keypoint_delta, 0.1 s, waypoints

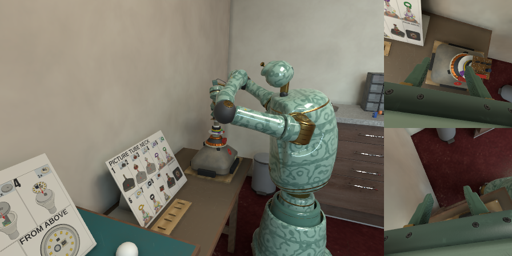R 206 432 1594, 29 87 41, 82 -1 -57, 60. L 123 309 1249, -46 86 21, 38 -2 92, 68. Base. Camera 665, 0 30 95, 100 0 0

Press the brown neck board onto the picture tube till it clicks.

R501499500498502500498502500 L433529410498502496499500495 B500500500
